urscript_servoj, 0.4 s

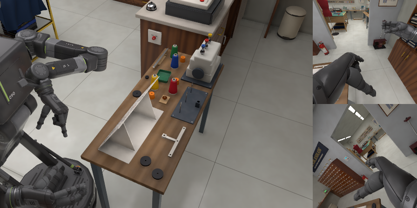R joints 12 49 19 109 -94 44 -121, 502 -353 487, 46 88 -7, 89 -46 6, 96, tips 15 -12 123, 21 106 124, 4 106 125, -13 107 122, -28 104 102. L joints 83 6 -73 124 45 -92 119, 318 -161 415, -3 -59 -81, -100 5 0, 70, tips 15 12 123, 15 -103 125, 6 -44 75, -10 -40 66, -22 -39 60. Torso joints 384. Base. Camera 838 -711 1240, -15 68 -71, 97 25 3
servoj([0.2144, 0.8508, 0.3236, 1.8991, -1.6411, 0.7741, -2.1057]) # right
rq_move(0) # right
set_thumb([0.015, -0.012, 0.123]) # right
set_index([0.021, 0.106, 0.124]) # right
set_middle([0.004, 0.106, 0.125]) # right
set_ring([-0.013, 0.107, 0.122]) # right
set_little([-0.028, 0.104, 0.102]) # right
servoj([1.4482, 0.1044, -1.2681, 2.1722, 0.7904, -1.5990, 2.0707]) # left
rq_move(69) # left
set_thumb([0.015, 0.012, 0.123]) # left
set_index([0.015, -0.103, 0.125]) # left
set_middle([0.006, -0.044, 0.075]) # left
set_ring([-0.010, -0.040, 0.066]) # left
set_little([-0.022, -0.039, 0.060]) # left
set_torso([0.384])
set_base([0.000, 0.000, 0.0000])

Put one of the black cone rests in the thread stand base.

servoj([0.2120, 0.8487, 0.3242, 1.8987, -1.6403, 0.7734, -2.1091]) # right
servoj([1.3103, 0.1363, -1.4992, 2.1992, 0.5252, -1.5165, 2.1206]) # left
rq_move(124) # left
set_thumb([0.015, -0.003, 0.125]) # left
set_index([0.015, -0.091, 0.127]) # left
set_middle([0.006, -0.044, 0.074]) # left
set_ring([-0.010, -0.040, 0.065]) # left
set_little([-0.021, -0.039, 0.059]) # left
set_torso([0.385])
